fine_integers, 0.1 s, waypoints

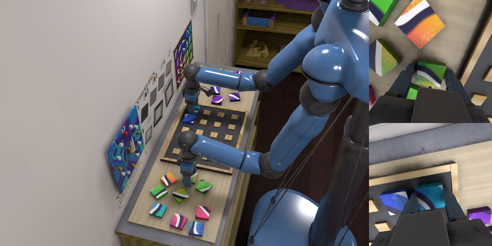R 597 -168 35, 0 0 -100, 0 -100 0, 50. L 496 216 22, 0 0 -100, 4 -100 0, 67. Base. Camera 162 1114 1299, 25 -66 -71, -95 -30 -6
59706,-16823,3466,31393,60,64,5045,49648,21627,2201,-31409,-562,66,6700,0,0,0

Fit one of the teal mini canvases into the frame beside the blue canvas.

59680,-16796,3464,31399,122,115,5645,49681,21631,2258,-31410,-561,-2,4700,-7,-57,-2
